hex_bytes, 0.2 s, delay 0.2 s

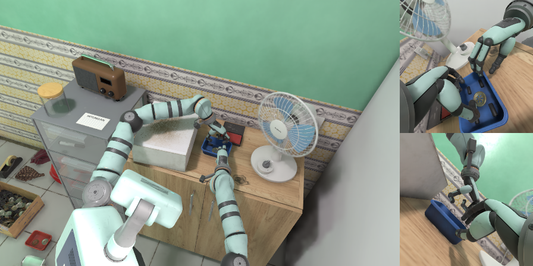R 165 900 778, 9 70 71, 9 -72 69, 22, tips 13 22 105, 18 56 105, 3 56 105. L 152 891 839, -2 99 -12, -99 -1 13, 29, tips 13 -10 91, 13 -68 91, 5 -37 62. Camera 953, 6 70 71, 100 -8 0

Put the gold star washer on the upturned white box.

8027FE81B800800800D418028207F28007D87F48008008007FA80281D800800800A22800800800800800800800800800
